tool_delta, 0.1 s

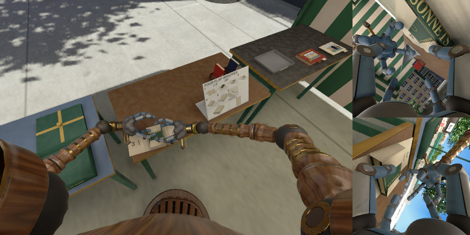R -104 846 441, -96 29 3, -25 -86 44, 115, tips 0 -67 179, 67 0 178, 0 67 179, -67 0 179. L -167 833 492, 90 34 27, -33 94 -10, 130, tips 0 74 178, 76 0 179, 0 -75 179, -76 0 179. Base. Camera 948, 0 84 55, 100 0 0

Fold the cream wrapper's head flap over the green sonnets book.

R499496501500500499515t500486501i501500500m500500500r500500500 L500500500500500500503t500503500i500500500m500500500r500500500 B500500500
